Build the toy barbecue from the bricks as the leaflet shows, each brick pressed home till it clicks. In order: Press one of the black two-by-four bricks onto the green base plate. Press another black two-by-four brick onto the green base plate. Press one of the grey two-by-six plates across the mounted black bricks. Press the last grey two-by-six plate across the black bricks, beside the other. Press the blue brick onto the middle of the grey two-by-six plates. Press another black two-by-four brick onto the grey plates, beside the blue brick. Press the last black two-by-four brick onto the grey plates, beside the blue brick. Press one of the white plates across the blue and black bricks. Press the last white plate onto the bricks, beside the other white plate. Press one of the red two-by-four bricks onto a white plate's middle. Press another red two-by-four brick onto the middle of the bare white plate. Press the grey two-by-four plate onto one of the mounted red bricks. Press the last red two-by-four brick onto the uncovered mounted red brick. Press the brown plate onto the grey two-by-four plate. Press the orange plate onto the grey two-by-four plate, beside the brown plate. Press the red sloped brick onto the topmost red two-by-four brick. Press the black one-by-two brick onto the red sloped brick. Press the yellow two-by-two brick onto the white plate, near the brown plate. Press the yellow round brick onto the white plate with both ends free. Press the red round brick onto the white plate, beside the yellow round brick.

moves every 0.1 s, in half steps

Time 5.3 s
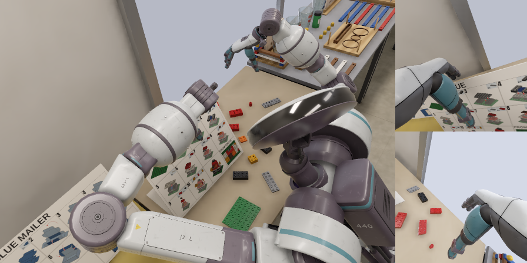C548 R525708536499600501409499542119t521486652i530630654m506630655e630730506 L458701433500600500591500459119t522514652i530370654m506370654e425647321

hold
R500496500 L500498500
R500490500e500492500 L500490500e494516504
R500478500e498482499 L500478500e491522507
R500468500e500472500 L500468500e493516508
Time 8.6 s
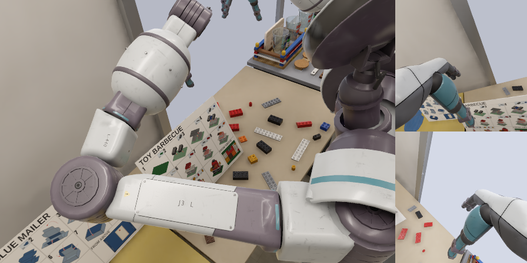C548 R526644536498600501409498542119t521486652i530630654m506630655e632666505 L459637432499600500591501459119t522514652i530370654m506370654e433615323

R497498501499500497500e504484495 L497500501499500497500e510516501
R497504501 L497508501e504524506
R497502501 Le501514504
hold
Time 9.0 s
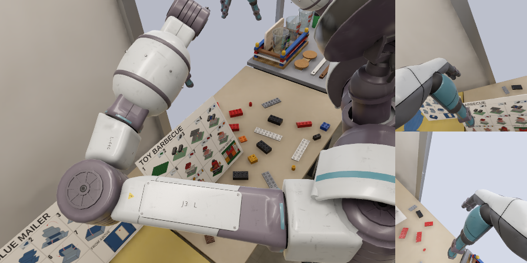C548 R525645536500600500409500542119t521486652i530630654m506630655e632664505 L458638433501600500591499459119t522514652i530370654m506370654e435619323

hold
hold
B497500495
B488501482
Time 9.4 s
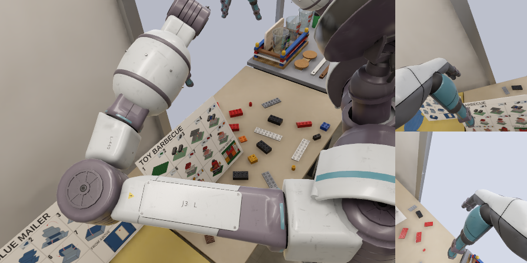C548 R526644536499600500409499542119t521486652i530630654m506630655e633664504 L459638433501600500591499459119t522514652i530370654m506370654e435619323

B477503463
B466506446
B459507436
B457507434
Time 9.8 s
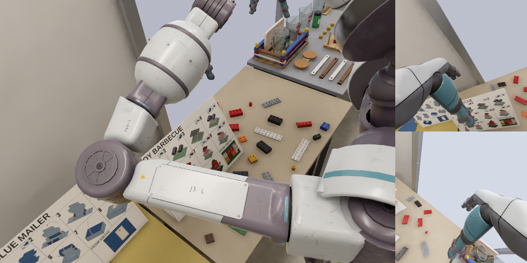C548 R561645536500600500416500553119t521486652i530630654m506630655e663664490 L480638442501600500585499447119t522514652i530370654m506370654e443619336

B461506440
B470505453
B482503472
hold
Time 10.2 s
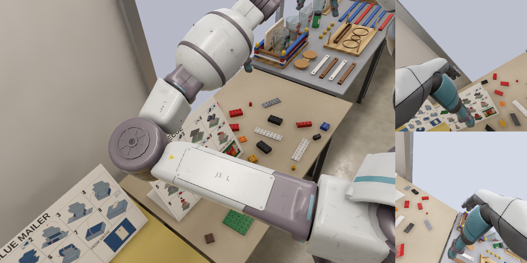C548 R600644528498600501424498565119t521486652i530630654m506630655e693665469 L507637446500600500577500436119t522514652i530370654m506370654e454618348

hold
hold
hold
hold
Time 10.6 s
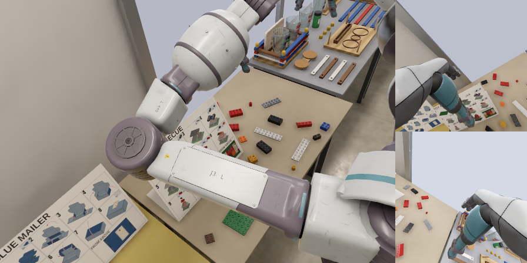C548 R597645529500600500424499565119t521486652i530630654m506630655e692664470 L505638447501600500577499436119t522514652i530370654m506370654e453619348

hold
hold
hold
hold
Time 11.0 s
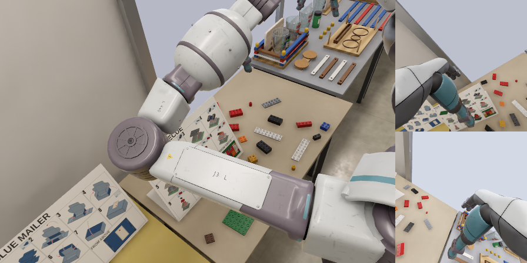C548 R598644528499600501424499565119t521486652i530630654m506630655e693664470 L506637447500600500577500436119t522514652i530370654m506370654e453619348

hold
hold
Ri499500500m500494500 L502498498
Ri496500500m500465495
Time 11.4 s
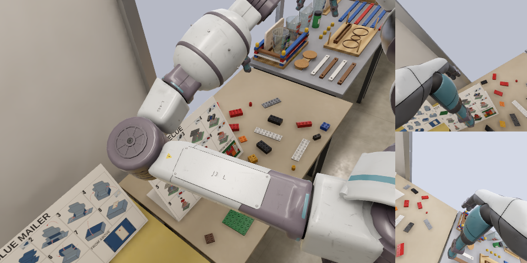C548 R598644528499600501424499565119t521486652i530630654m506629654e693664470 L506637447500600500577500436119t522514652i530370654m506370654e453618348

Ri493500499m501435470
Ri493500499m502437449
Rm503462447
R500500500m502487467
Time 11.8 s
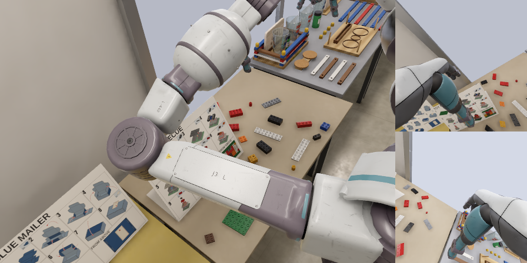C548 R598644529499600501424499565087t521486652i522629653m508558607e693664470 L506638447500600500577500436119t522514652i530370654m506370654e453619348

hold
Rm500499496
hold
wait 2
R500502498t500503501i500490502 L498500496e496490494
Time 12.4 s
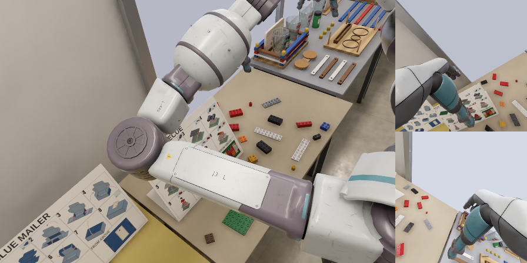C548 R598644529499600501424499565085t521486652i522629653m508555593e693664470 L506638447500600500577500436119t522514652i530370654m506370654e453619348

R498504496500498500500t500506501i500486502 L495500490e493480482
R493510490500494500500t500509501i500485501 L484500473e484466459
R485514481500490500500t500510500i500488500 L473498456e476454434
R476532469500484500500t500511500i500490500 L462500436e471436408
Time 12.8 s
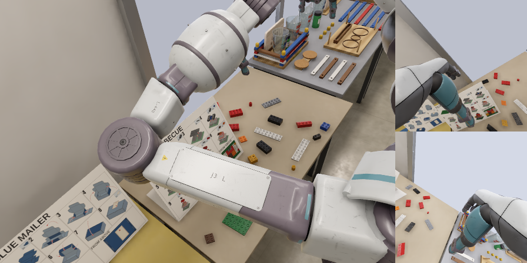C548 R597646527499600501421499562067t522496653i522612654m508555593e692666469 L503638442500600500577500436119t522514652i530370654m506370654e451612340

R467542456500480500500t500511500i500490500 L454498423e470438392
R457558443500472500500t500511500i500489500 L451496417e472466390
R450572435500466500500t500511500i500489500 L451502417e476500398
R444588431500462502500t500511500i500489500 L451500419e480512401
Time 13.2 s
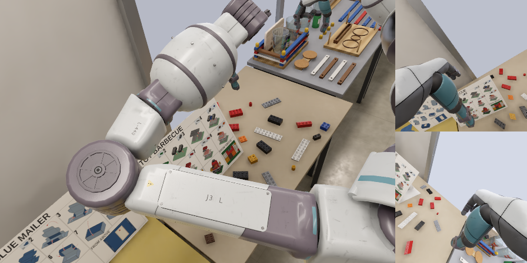C548 R589657516499600501411499547047t522509653i522599654m508555593e691674466 L494638426500600500577500436119t522514652i530370654m506370654e445605319

R440598426498462502500t500511500i500495500 L451498421e484510397
R440608424498462500500t500511500i500495500 L451500419
R441608422500460500500t500510500i500496500 L451500419
R443612422500460502500t500505500i501491499m500500498 L451500417
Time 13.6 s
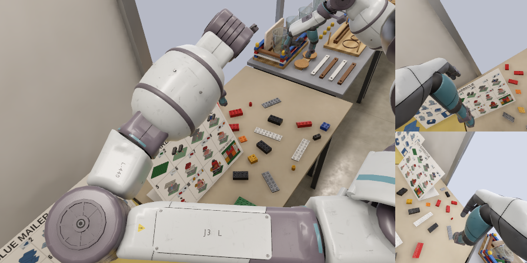C548 R577678501499600501402499521031t522522653i522592655m508554593e689686460 L484638410501600500577500436119t522514652i530370654m506370654e442608298

R441612422498460502500t500498500i500499500m500500499 L453500417e503510390
R440614424498460502500t500499500m500500501 L451500419
R440612424498460502500t500503500i500499500m500500501e473548474 L451498421
R440612424498460500500t501516498i502486498m500500498e469548474 L451500419
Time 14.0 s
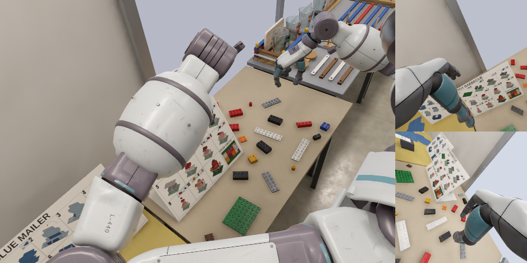C548 R565701486498600500400498493029t522523653i522590654m508554593e685696454 L474638394501600500577500436119t522514652i530370654m506370654e444611276

R440610424500460500500t500501500i500501500m501500500e465546478 L451500419
R440606424500460502500t499499500m500500501e461542480 L451500417
R443606422498462502500t499494501e459544482 L451504417
R442592426498464502500e453540485 L451498419500500502500
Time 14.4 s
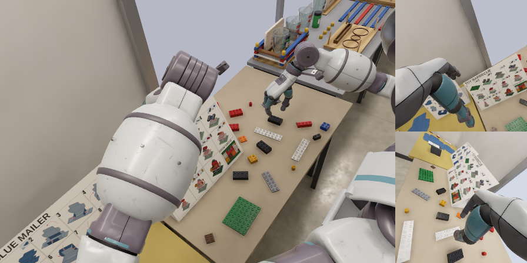C548 R552723471498600499406498466025t521526653i522590654m509554593e677704450 L464638377501600500577500436119t522514652i530370654m506370654e450614254

R446582431500464500500e451536489 L451500419e542520402
R453566441500468502500 L453500419
R461552450500474502500 L453500421
R472538464498482500500 L458498429
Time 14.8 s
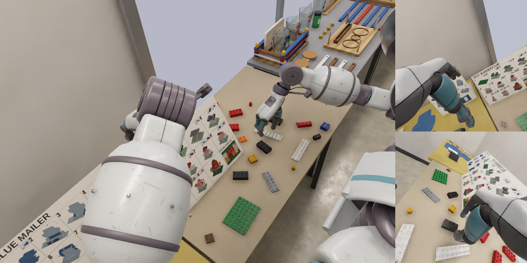C548 R543738458498600499416497446027t521525653i522590654m508554593e668711448 L454638361500600500576500436119t522514652i530370654m506370654e459617234

R481524475500488500500 L467498444
R491514487500492500500 L478500465
R496508494 L489500483
L496500494
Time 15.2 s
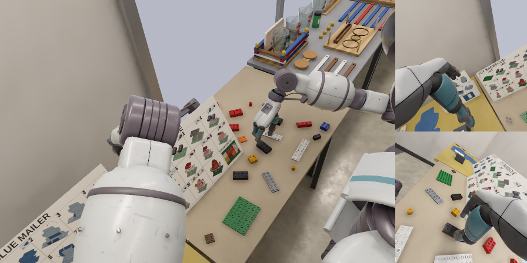C548 R540741454498600499419498441027t521525653i522591654m508554593e665712447 L449637352500600500577500436119t522514652i530370654m506370654e465618225

hold
hold
hold
R500514500
R498530502500502500500
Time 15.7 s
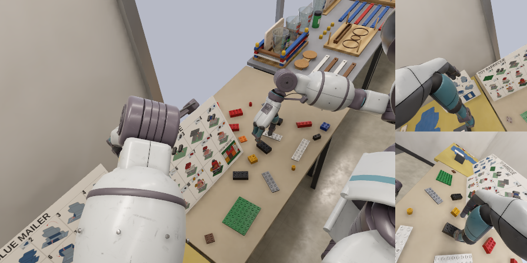C548 R540742455498600499419498441027t521525653i522591654m508554593e665712447 L449637352500600500577500436119t522514652i530370654m506370654e465618225

R498544504500504500500
R500546508500504500500
R500546506500504500500
R500542502t500503500e501514480
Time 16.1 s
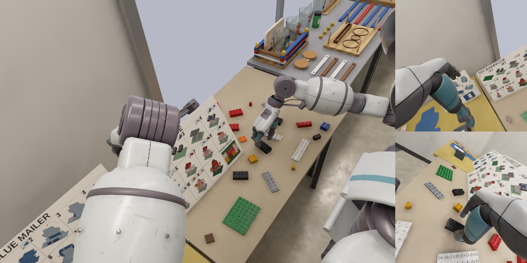C548 R540751456498600498418498443027t521525653i522591654m508554593e666714445 L449637352500600500577500436119t522514652i530370654m506370654e465618225

R500532500t500506500i500496500
R500522500t500506500
Rt500505500
Rt500504500i500496500
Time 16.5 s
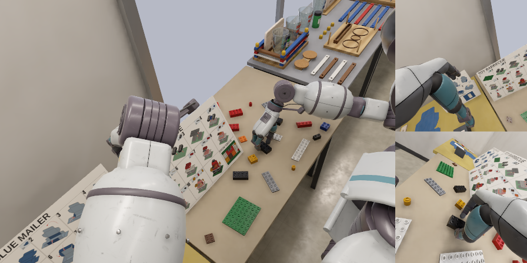C548 R540756456498600498418498443019t521531653i522587654m508554593e665716442 L449637352500600500577500436119t522514652i530370654m506370654e465618225

Rt500504500
R500502500t500504500i500496500
Rt500504500i500496500
Rt500500499i500501500
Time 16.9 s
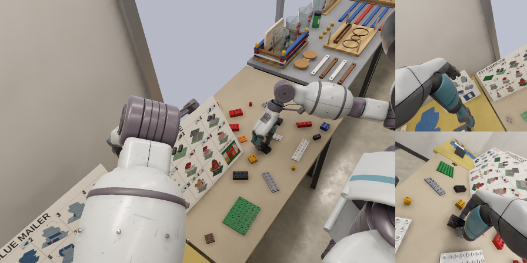C548 R540756456498600499418498443014t521535654i523584655m508554593e666716442 L449637352500600500577500436119t522514652i530370654m506370654e465618225

R500500500t501507498i501494499m500500498
R498496498t501514496i502487497m500499496
R496486492t502518495i503482495
R488466473500498500500m500500496 L500500500
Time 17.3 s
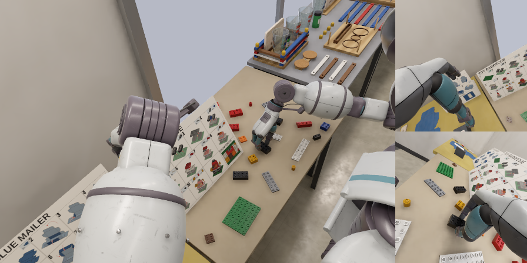C548 R539754455498600499418498443011t522537653i523583654m509554590e665716442 L449637352500600500577500436119t522514652i530370654m506370654e465618225

R477444447500494500500i502483495m500500496
R461438416500490500500t502517495m500500496
R450450393500490500500m500500496
R445472377498488500500m500500496e435534478
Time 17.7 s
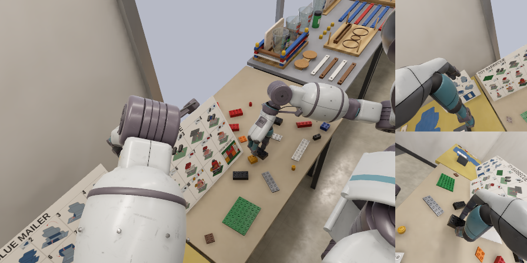C548 R531744437498600499421498438011t522537653i523582654m509554585e659717443 L449638352500600500577500436119t522514652i530370654m506370654e465618225

R443488374498488500500e430540468
R444496372498488500500m500500496e426540464
R443498374500488500500e424536461
R444498372500486500500e420534457
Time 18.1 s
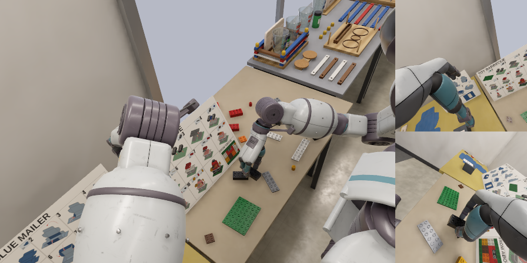C548 R520743412499600499427498432011t522537653i523582654m509554580e644725436 L449637352500600500577500436119t522514652i530370654m506370654e465618225

R443500372500486500500m500501498e419530453
R443500372498488500500e417528451
R443500374498488500500e417526449
R447508383500488500500e425522447
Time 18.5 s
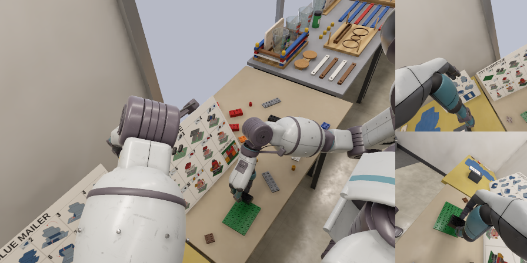C548 R509743386500600498433499425012t522537653i523582654m509555579e627731427 L449638352500600500577500436119t522514652i530370654m506370654e465618225

R452518395500490502500e437518448
R465530420500492500500e462514458
R481542449
R491538477
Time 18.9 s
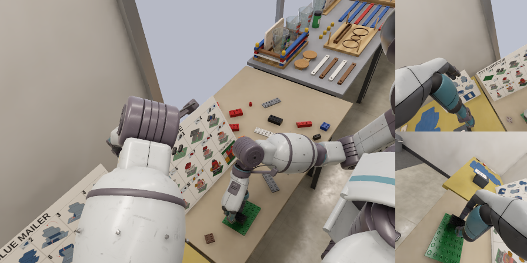C548 R502749372501600499437500422012t522537653i523582654m509555579e617734418 L449637352500600500577500436119t522514652i530370654m506370654e465618225

R498528494498500502500
R500514500
hold
hold
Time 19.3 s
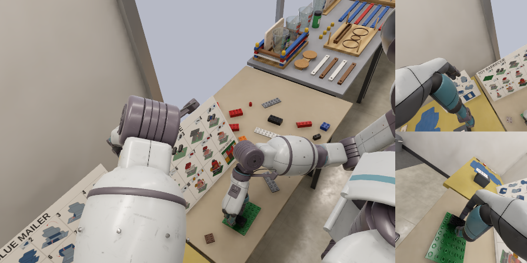C548 R502752371500600498437498422012t522537653i523582654m509555579e619734417 L449637352500600500577500436119t522514652i530370654m506370654e465618225

hold
hold
hold
R500502502498500504500
R500502502496500508500
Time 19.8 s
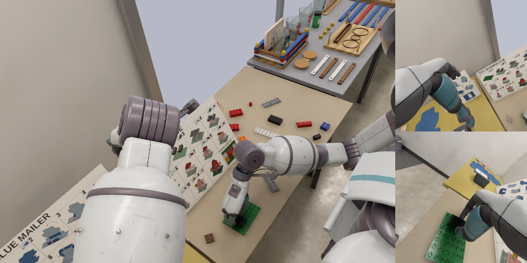C548 R502752371498600497437497422012t522537653i523582654m509555579e619734417 L449638352500600500577500436119t522514652i530370654m506370654e465618225

R502504502496500506500
R502504500
R500506500
R498506500
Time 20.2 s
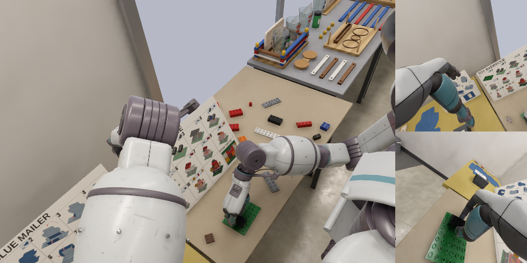C548 R502753371496600496437494422012t522537653i523582654m509555579e622735417 L449637352500600500577500436119t522514652i530370654m506370654e465618225

R500506500
R500506500
hold
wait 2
R500510500t503526492i504474492
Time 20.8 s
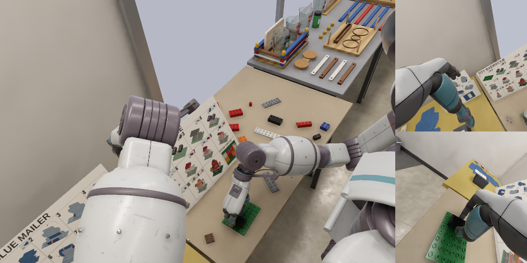C548 R502754371496600496437494422012t522537652i523583654m509555579e622735417 L449638352500600500577500436119t522514652i530370654m506370654e465618225

R500516500t504531489i506469489m500501500
R502522500t504532488i506468488
R502526500
R502532498t503532488
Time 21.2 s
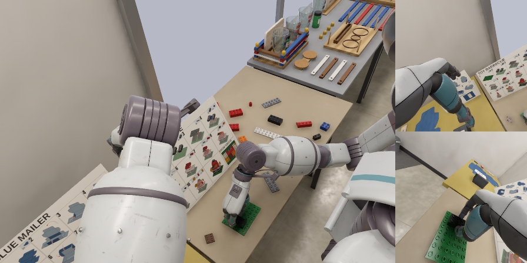C548 R502755372496600496437494423011t523538652i526583655m509556579e622735417 L450637352500600500577500436119t522514652i530370654m506370654e465618225

R502534498
R502530498
hold
hold
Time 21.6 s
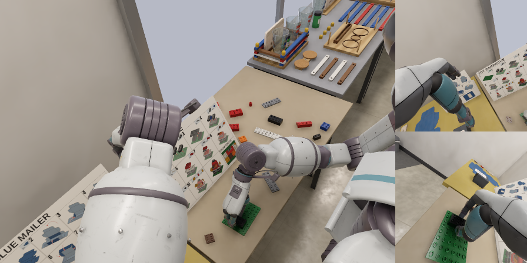C548 R502755372496600496437494423011t522538652i526582654m509556579e622735417 L450638352500600500577500436119t522514652i530370654m506370654e465618225

hold
R502524498
R502518498
R502512498
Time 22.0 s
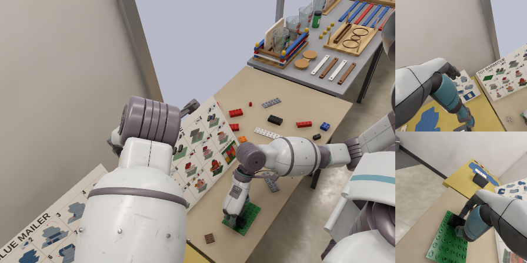C548 R502755372496600496437494423011t522538652i526582654m509556579e622735417 L450638352500600500577500436119t522514652i530370654m506370654e465618225

R502506498t502524492i501475492
R502502498t501508498i500491498
R502496498500498500500t500500499i501500500
R500496500t501500500i502501500
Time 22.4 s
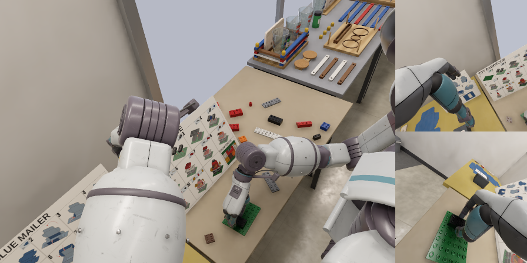C548 R502755371496600496437494422014t522536652i526584655m509556579e622735417 L449637352500600500577500436119t522514652i530370654m506370654e465618225

Rt501500500
R500498500t501500500i500501500
Rt500498500i499502500
R500490500t500496500i499504500
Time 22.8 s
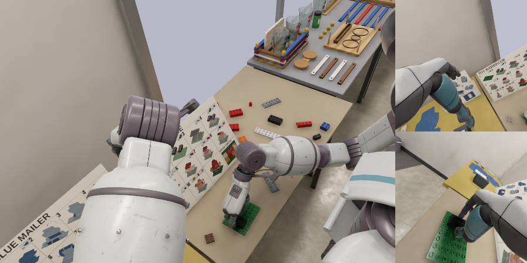C548 R502754371496600496437494422016t522534652i526586655m509556579e622735417 L449637352500600500577500436119t522514652i530370654m506370654e465618225

R502480502500498500500t500498500i500501500
R503466514500494500500t500494500i499504500m500499506e487494511
R506460530500490498500t500494501i498503500m500498509
R508470563500480498500i497502500m500498509
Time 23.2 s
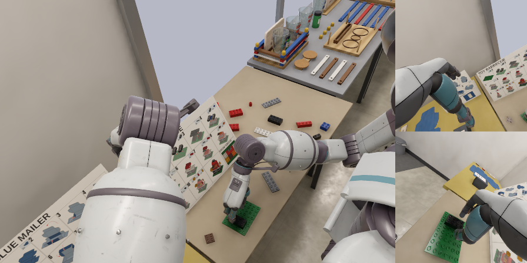C548 R503747375497600496441495419024t522528653i524590655m509554586e620733420 L449637352500600500577500436119t522514652i530370654m506370654e465618225

R513486589500470498500t499497501m500500507
R517498615500462498500i498500500m500500505
R519500625502456498500m500501504e491454584
R520502629502454498500e487452579
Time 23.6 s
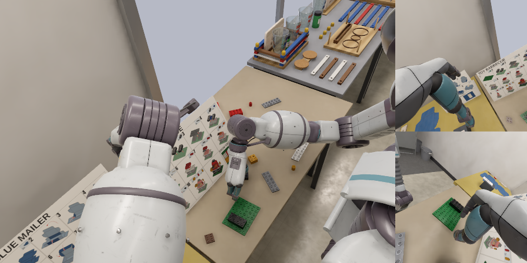C548 R506746398498600496465496406026t521526654i522590655m509554592e618726436 L449637352500600500577500436119t522514652i530370654m506370654e465618225

R521502625502456498500e486454573
R518504609502462498500m500500501
R513506589502470498500
R509510557502480498500
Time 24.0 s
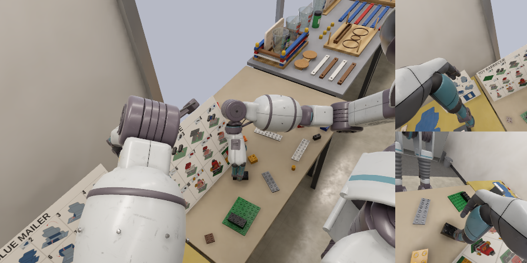C548 R509747418499600497489497401026t521526654i522590655m509554593e616717448 L449637352500600500577500436119t522514652i530370654m506370654e465618225

R506514530500490498500
R504512508500496498500
hold
hold
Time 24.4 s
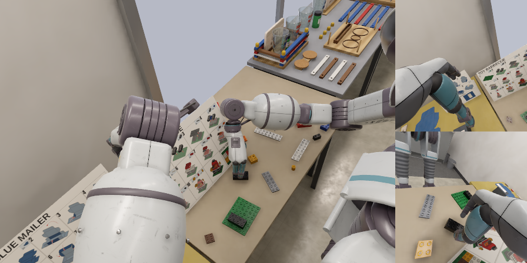C548 R510748420500600497492497400026t521526654i522590655m509554593e616716450 L449637352500600500577500436119t522514652i530370654m506370654e465618225

R500500500
hold
R500504500
R500512500
R500520500500502500500
R500524500500504500500
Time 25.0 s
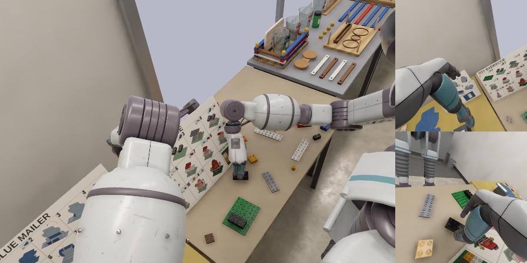C548 R510750421500600497491497400026t521526654i522590655m509554593e616716449 L449637352500600500577500436119t522514652i530370654m506370654e465618225

R500524500500506500500
R500524500
R500520500t500505500i500496500
R500514500t500506500i500494500
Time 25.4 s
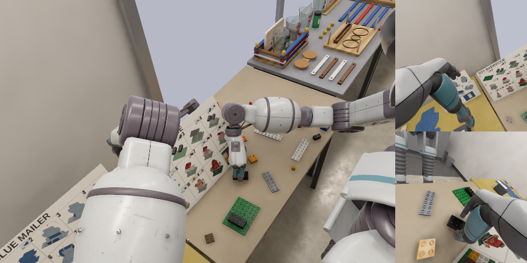C548 R510755421500600497489497401025t521527654i522590655m509554593e617718448 L449637352500600500577500436119t522514652i530370654m506370654e465618225

R500508500t500506500i501494500
Rt500505500i501494500
Rt500505500i501494500
Rt500505500i500494500
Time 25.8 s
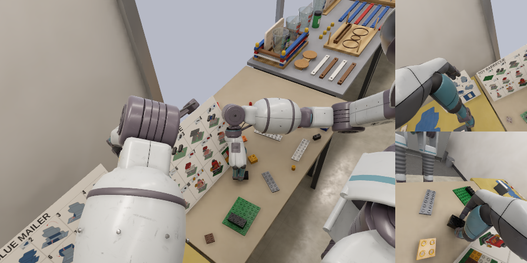C548 R510756421500600497489497401015t521533654i523583655m509554593e618718448 L449637352500600500577500436119t522514652i530370654m506370654e465618225

Rt500503499i500496499
Rt501510497i502490497m500500497
Rt502517495i503483495m500499496
Rt501515496i502487496m500499497
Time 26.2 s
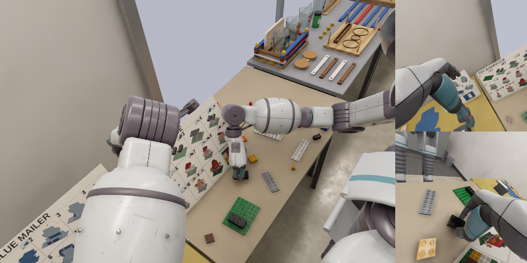C548 R510756421500600497489497401012t522535653i524581655m509554590e618718448 L449638352500600500577500436119t522514652i530370654m506370654e465618225

Rt500504499i500496499m500500501
R500498500t500498500i499501500m500500503
Ri499501500
Rt500498500i500501500m500501502
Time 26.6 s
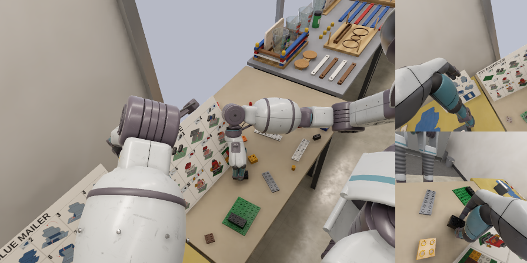C548 R510756421500600497489497401015t521532653i523583655m509554592e618718448 L449637352500600500577500436119t522514652i530370654m506370654e465618225

Ri500502500m500501501
Rt500497500i499504500
Rt500494500i499506500
Rt500494500i499506500
